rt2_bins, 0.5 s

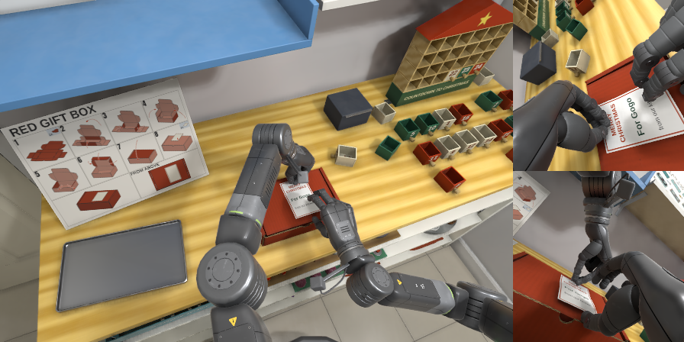R 475 -87 103, 74 -4 -67, 67 -9 74, 43, tips 17 16 124, 23 74 125, 7 74 125, -10 40 66, -22 39 59. L 585 -82 84, 0 13 -99, -14 98 13, 0, tips 14 -40 123, 24 -48 124, 6 -49 125, -10 -41 61, -22 -40 55. Base. Camera 207 198 795, 51 -23 -83, -38 -92 2

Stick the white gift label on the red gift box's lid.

0 157 56 144 127 128 129 144 128 137 128 128 128 128 128 128 128 128 128 128 128 128 128 127 128 128 128 128 128 255 128 128 128 128 128 128 128 128 128 128 128 128 128 128 128 128 128 128
